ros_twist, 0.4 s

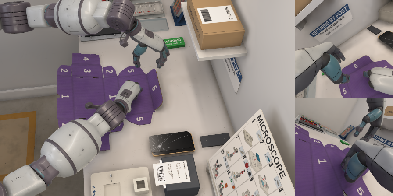R 959 29 17, 20 35 -91, 57 72 40, 0, tips 30 54 100, 26 60 154, 8 55 93. L 1034 94 145, -10 0 -99, -99 0 10, 62, tips 21 -17 153, 30 -99 155, 6 -99 155. Base. Camera 893 -789 1132, 9 59 -81, 99 -15 0

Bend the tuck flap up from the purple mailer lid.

right_twist: {linear: {x: -0.065, y: -0.053, z: 0.095}, angular: {x: 0.02, y: -0.03, z: 0.09}}
right_gripper: {position: 0.000}
right_thumb: {thumb_x: 0.000, thumb_y: 0.000, thumb_z: 0.000}
right_index: {index_x: 0.000, index_y: 0.000, index_z: 0.000}
right_middle: {middle_x: 0.000, middle_y: 0.000, middle_z: 0.000}
left_twist: {linear: {x: 0.000, y: 0.000, z: 0.000}, angular: {x: 0.00, y: 0.00, z: 0.00}}
left_gripper: {position: 0.062}
left_thumb: {thumb_x: 0.000, thumb_y: 0.000, thumb_z: 0.000}
left_index: {index_x: 0.000, index_y: 0.000, index_z: 0.000}
left_middle: {middle_x: 0.000, middle_y: 0.000, middle_z: 0.000}
cmd_vel: {linear: {x: 0.001, y: 0.000}, angular: {z: 0.000}}
